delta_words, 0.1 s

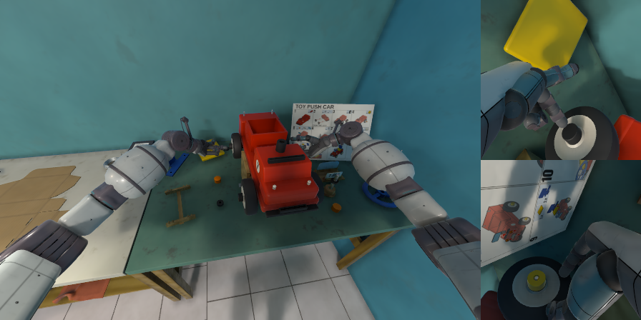R 271 485 670, -96 0 26, 0 100 0, 27, tips 21 25 153, 22 90 154, 9 54 92. L -82 489 654, 95 18 26, 28 -85 -45, 0, tips 81 -108 104, 24 -69 156, 8 -54 93. Base. Head -9 41. Camera 1413, 0 66 75, 100 0 0

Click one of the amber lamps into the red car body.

R right 7 up 6 near 3 tipaway 0 close 1t500500500i500500500m500500501 L down 1 away 1t457554494i498503499m500499500 B500500500 E499500
